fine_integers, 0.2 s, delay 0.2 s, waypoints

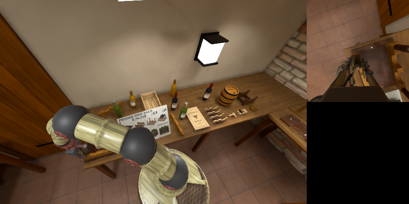R 608 258 929, 0 0 -100, 67 -74 1, 19. Base. Camera 32 137 1867, 42 -50 -76, -76 -65 1
60783,25814,92906,29244,11355,37,1949,0,0,0

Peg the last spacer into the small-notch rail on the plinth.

60731,25789,92463,29226,11351,-6,38,-1,-1,0
